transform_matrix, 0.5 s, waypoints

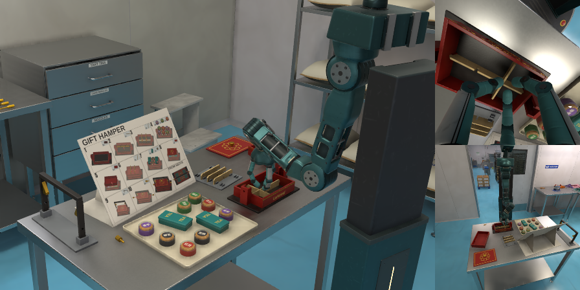R 403 13 62, 3 -2 -100, -27 96 -2, 18, tips 0 -17 152, 15 9 152, -15 9 152. Base. Camera -916 1077 936, 77 -50 -40, -53 -84 4
matrix: -0.963 -0.267 0.026 0.403 -0.268 0.963 -0.015 0.013 -0.021 -0.022 -1.000 0.062; gripper: 0.018; thumb: 0.000 -0.017 0.152; index: 0.015 0.009 0.152; middle: -0.015 0.009 0.152
base: 0.000 0.000 0.000

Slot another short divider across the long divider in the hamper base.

matrix: -0.864 -0.502 -0.038 0.504 -0.501 0.865 -0.024 0.051 0.045 -0.002 -0.999 0.090; gripper: 0.019; thumb: 0.000 -0.018 0.152; index: 0.016 0.009 0.152; middle: -0.016 0.009 0.152
